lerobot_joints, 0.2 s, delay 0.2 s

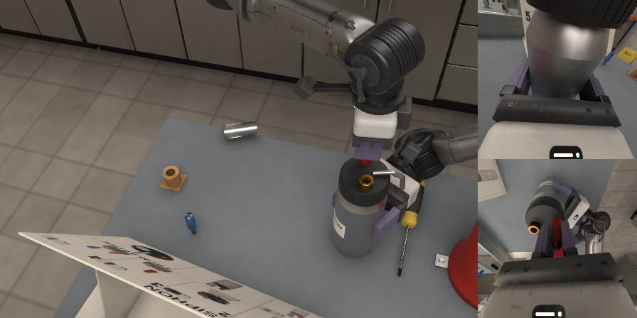R joints 99 20 -90 81 97 -94 -38, 583 -63 244, 0 -1 -100, -99 -16 0, 17. L joints 85 11 -125 94 -28 -65 -50, 605 -58 91, 88 -47 -1, -47 -88 0, 78. Torso joints 279. Camera 1090 -32 843, -56 -27 -78, -33 94 -9
{"right_j1.pos": 98.5, "right_j2.pos": 19.7, "right_j3.pos": -90.3, "right_j4.pos": 80.5, "right_j5.pos": 97.2, "right_j6.pos": -94.3, "right_j7.pos": -38.1, "right_grip.pos": 18, "left_j1.pos": 85.1, "left_j2.pos": 11.3, "left_j3.pos": -125.4, "left_j4.pos": 94.2, "left_j5.pos": -27.6, "left_j6.pos": -65.1, "left_j7.pos": -50.2, "left_grip.pos": 83, "t1.pos": 279.1}

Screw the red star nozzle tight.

{"right_j1.pos": 100.1, "right_j2.pos": 19.8, "right_j3.pos": -92.8, "right_j4.pos": 80.6, "right_j5.pos": 99.6, "right_j6.pos": -92.1, "right_j7.pos": 17.9, "right_grip.pos": 9, "left_j1.pos": 85.1, "left_j2.pos": 11.3, "left_j3.pos": -125.5, "left_j4.pos": 94.3, "left_j5.pos": -27.2, "left_j6.pos": -65.0, "left_j7.pos": -50.4, "left_grip.pos": 70, "t1.pos": 279.5}
